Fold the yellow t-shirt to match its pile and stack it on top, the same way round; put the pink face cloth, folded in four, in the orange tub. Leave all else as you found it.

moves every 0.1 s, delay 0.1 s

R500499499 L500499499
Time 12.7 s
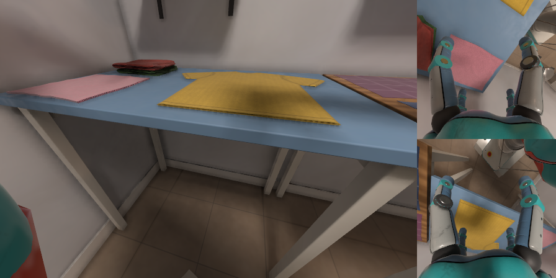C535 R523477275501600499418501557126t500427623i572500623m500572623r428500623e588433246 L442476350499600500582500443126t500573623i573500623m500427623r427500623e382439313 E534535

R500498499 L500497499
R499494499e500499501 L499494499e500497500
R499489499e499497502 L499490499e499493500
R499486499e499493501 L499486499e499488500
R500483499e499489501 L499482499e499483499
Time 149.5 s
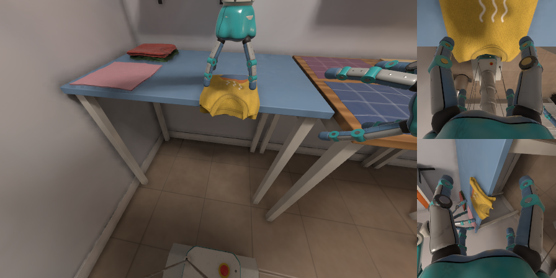C546 R560534303478550584440561448126t500427623i573500623m500572623r428500623e631464255 L511536341501600501582499557126t500573623i572500623m500427623r427500623e452454310 E509546

R500500503499500500500 B538500501
B544500501
R500499500 B541500501
B531500501
B517500501
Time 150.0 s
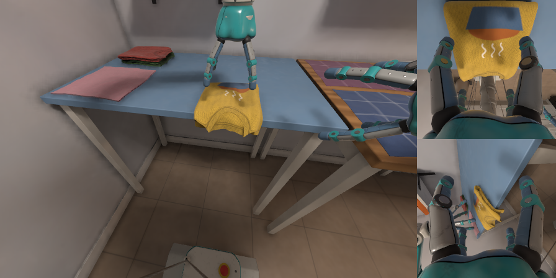C547 R560534303478550583440561447126t500427623i573500623m500572623r428500623e630464254 L511536341501600500582499557126t500573623i572500623m500427623r427500623e452454308 E509546

hold
hold
hold
hold
hold
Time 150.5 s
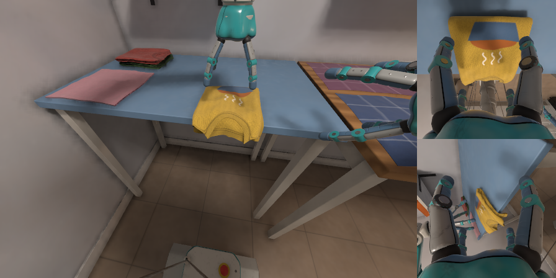C547 R560534303478550584440561448126t500427623i573500623m500572623r428500623e630464253 L511536341501600500582499557126t500573623i572500623m500427623r427500623e452454308 E509546

hold
L502505498
L504513498
L505517497
L505518496
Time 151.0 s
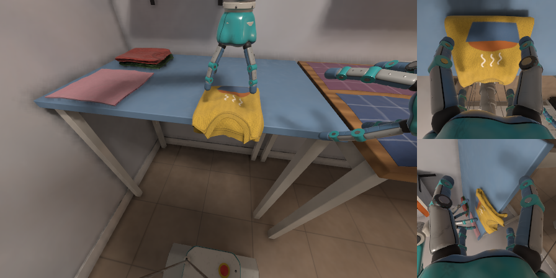C547 R560534303478550584440561448126t500427623i573500623m500572623r428500623e630464253 L512540340501600500582499557126t500573623i572500623m500427623r427500623e454458307 E509546

L505519496
L506518496
L505517496500500501500
L504514497
L502508498
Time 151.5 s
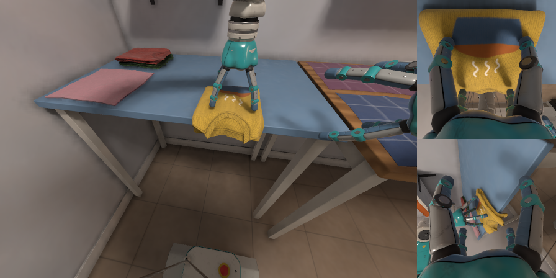C547 R560534303478550584440561448126t500427623i573500623m500572623r428500623e630464253 L515550339500600500582500557126t500573623i572500623m500427623r427500623e458464306 E509546

hold
hold
hold
hold
hold
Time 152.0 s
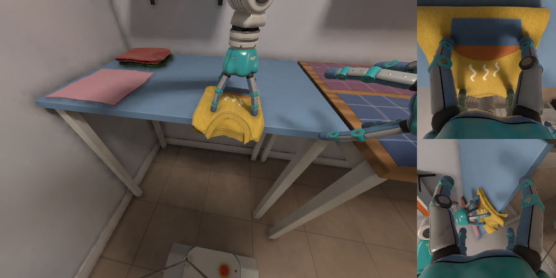C547 R560534303478550584440561448126t500427623i573500623m500572623r428500623e630464253 L515552338500600500582500557126t500573623i572500623m500427623r427500623e459466306 E509546

L500498501
hold
hold
hold
hold
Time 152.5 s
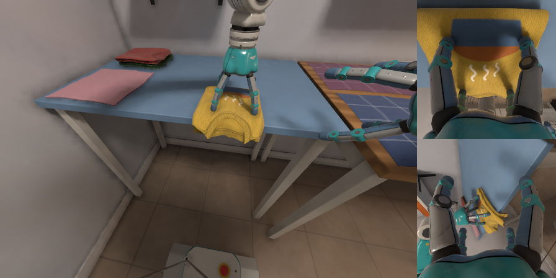C547 R560534303478550584440561448126t500427623i573500623m500572623r428500623e630464253 L515552339500600500582500557126t500573623i572500623m500427623r427500623e459466306 E509546

L500500499
hold
L500501499
L500501499
L500501499
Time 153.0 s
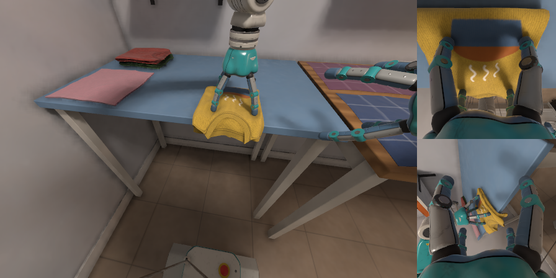C547 R560534303478550584440561448126t500427623i573500623m500572623r428500623e630464253 L515553339500600500582500557126t500573623i572500623m500427623r427500623e459467306 E509546

L500501499
L500502499
hold
L500501499t500499499
hold
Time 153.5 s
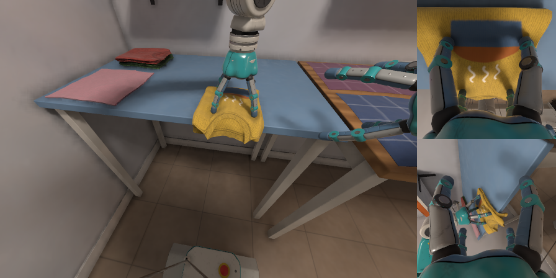C547 R560534303478550584440561448126t500427623i573500623m500572623r428500623e630464253 L515554339500600500582500557126t500573623i572500623m500427623r427500623e459468306 E509546

hold
hold
L500500500
Lt500500501m500501501
L500500499
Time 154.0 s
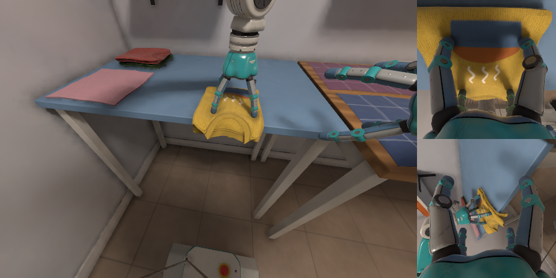C547 R560534303478550584440561448126t500427623i573500623m500572623r428500623e630464254 L515554339500600500582500557126t500572622i573500623m500427623r427500623e460468306 E509546

L500501499
hold
hold
Lm500502500
hold
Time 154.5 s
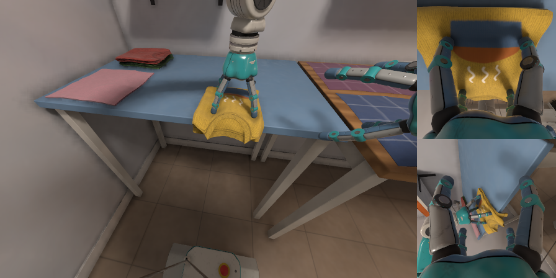C547 R560534303478550584440561448126t500427623i573500623m500572623r428500623e630464254 L515554339500600500582500557126t500572623i573500623m500427623r427500623e460468306 E509546

hold
Li500500501
hold
hold
Lm500502501
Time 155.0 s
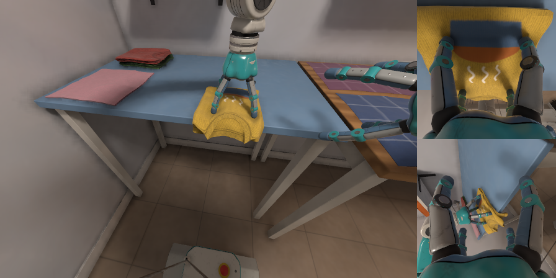C547 R560534303478550584440561448126t500427623i573500623m500572623r428500623e630464254 L516554339500600500582500557126t500573623i573500624m500427623r427500623e460468306 E509546

L500500500i500500499
L499500502r501500500
L499500504
L499500507500499499500t500501500
L499501510500498499500
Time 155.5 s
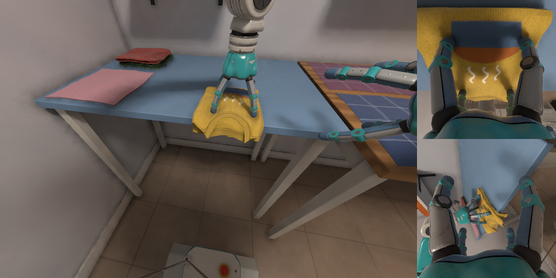C547 R560534303478550584440561448126t500427623i573500623m500572623r428500623e630464254 L515554340500600500582500557126t500572623i572500623m500427623r427500623e460469305 E509546

L499501512500498500500m500503502
L498500513500498500500
L498500512500498499500
L498501511500498499500
L498501509501497500500t500500499
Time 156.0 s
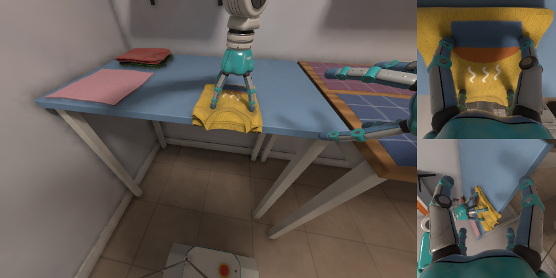C547 R560534303478550584440561448126t500427623i573500623m500572623r428500623e630464254 L515554346500600500580500561126t500573623i573500623m500427623r427500623e463474303 E509546

L497501507501497500500
L496501506500497499500
L497500505500496499500
L497501505501496500500m500504501
L497501504501496500500t500499500
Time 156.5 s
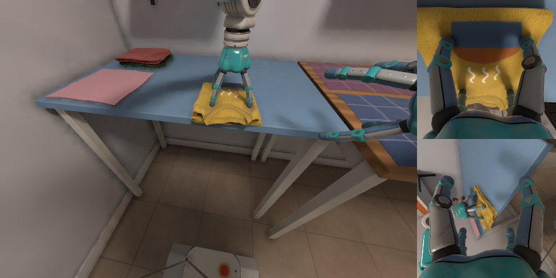C547 R560534303478550584440561448126t500427623i573500623m500572623r428500623e630464254 L514554350500600500575500566126t500573622i573500623m500427623r427500623e464476302 E509546

L496500504500496500500
L496501504500496499500t500499501
L497501503500496499500t500500501
L497500503500496500500
L497501503500496500500i500500501r500500501
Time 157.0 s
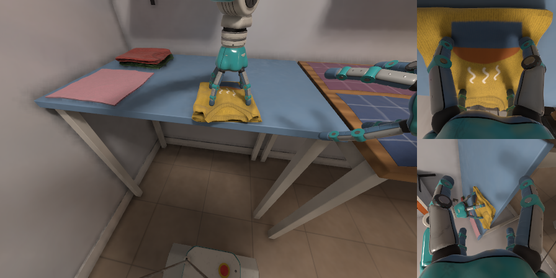C547 R560534303478550584440561448126t500427623i573500623m500572623r428500623e630464254 L512554351500600500571500571126t500573623i573500623m500428623r427500623e464477302 E509546

L496501503501496499500
L496501503501496499500
L496501503500496500500m500502501r501500500
L497501502500495500500
L497500501500495500500
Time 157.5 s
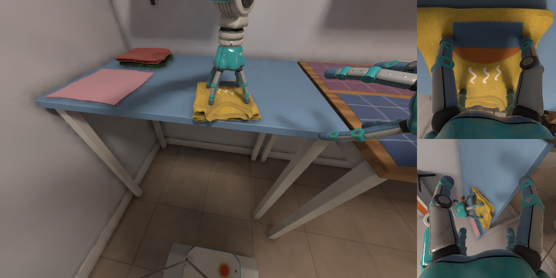C547 R560534303478550584440561448126t500427623i573500623m500572623r428500623e630464254 L511554353500600500566500575126t500573623i573500624m500428623r427500624e464478302 E509546

L496500502500496500500i499500500
L497501501500496499500
L497501501501497499500i500500499
L497500501501497500500m500501500
Lr501500500
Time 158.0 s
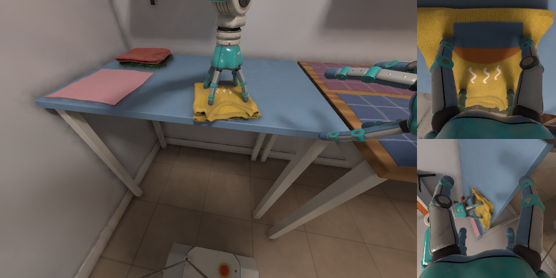C547 R560534303478550584440561448126t500427623i573500623m500572623r428500623e630464254 L509554354501600500560500580126t500573623i572500624m500428623r427500623e463477303 E509546

hold
L499501500500499499500
hold
Lt500499500
hold
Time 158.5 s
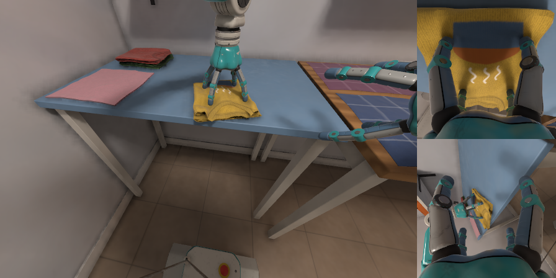C547 R560534303478550584440561448126t500427623i573500623m500572623r428500623e630464254 L509554354501600500558500581126t500573623i573500623m500428623r427500623e462477303 E509546

L499500499
L498500500500498500500m500501501
L497501500500497500500m500500501
L497501500500496500500
L496500500500494500500
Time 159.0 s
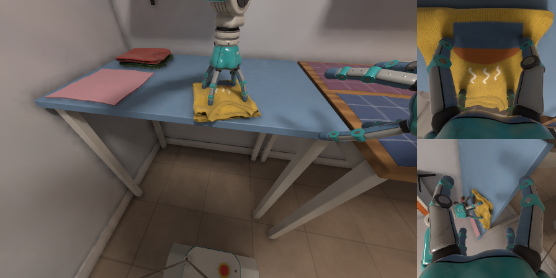C547 R560534303478550584440561448126t500427623i573500623m500572623r428500623e630464254 L508554354500600500556500583126t500572623i573500623m500427623r427500623e462477304 E509546

L496501500500493500500i499500501
L495501500501492500500m500501500
L494501500501491500500
L493500500500490499500r501500501
L494501500500489499500t500501500
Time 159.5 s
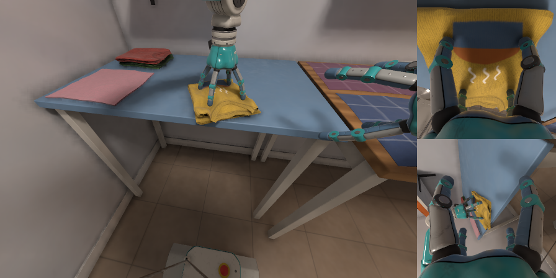C547 R560534303478550584440561448126t500427623i573500623m500572623r428500623e630464254 L506554354500600500544500590126t500572623i573500623m500428623r427500623e458475306 E509546

L494501500500489500500
L494500500500490500500
L493501500500490500500
L493501501500490500500
L494500501501489500500t500499500
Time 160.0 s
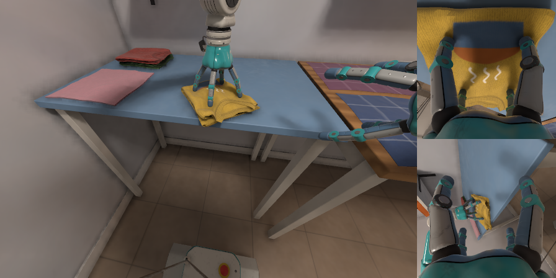C547 R560534303478550584440561448126t500427623i573500623m500572623r428500623e630464253 L503554355500600500526500597126t500573623i572500623m500428623r427500623e456473307 E509546

L494500500501489500500
L494501500500490500500
L494501500500490500500
L493500500500490500500
L493500500500489500500i500500499
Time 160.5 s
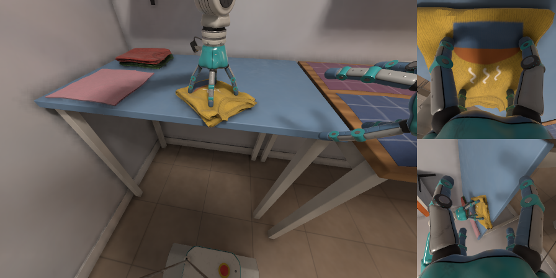C547 R560534303478550584440561448126t500427623i573500623m500572623r428500623e630464254 L500554355500600500507500600126t500573623i572500623m500427623r427500623e453471308 E509546

L494501500500489500500
L494501499501490500500i501500499
L494500498501490500500
L494500498500489500500i501500500m500501500r501500500
L494501498500489500500
